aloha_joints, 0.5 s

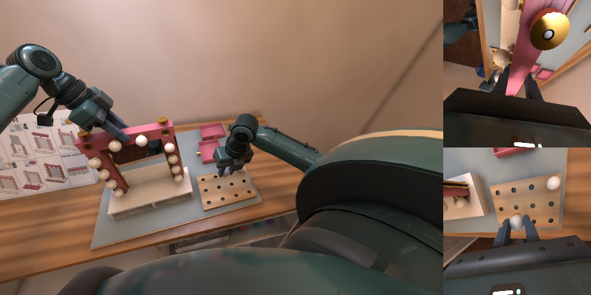R joints 11 48 -17 123 51 -96 -129, 390 -271 130, 20 12 -97, -24 -96 -17, 28. L joints 82 3 -62 52 88 -94 120, 556 -41 299, -12 -41 -90, 96 -29 1, 31. Torso joints 432. Base. Head -35 44. Camera 95 -47 604, 59 -41 -69, -57 -82 0
[1.423, 0.060, -1.074, 0.913, 1.537, -1.633, 2.097, 0.28, 0.194, 0.832, -0.293, 2.142, 0.896, -1.680, -2.250, 0.25, 0.432, 0.000, 0.000, 0.000, -0.611, 0.769]

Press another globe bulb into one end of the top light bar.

[1.398, 0.060, -1.085, 0.921, 1.526, -1.614, 2.096, 0.00, 0.357, 0.571, -0.638, 2.333, 0.331, -1.637, -2.115, 0.00, 0.432, 0.000, 0.000, 0.000, -0.610, 0.769]
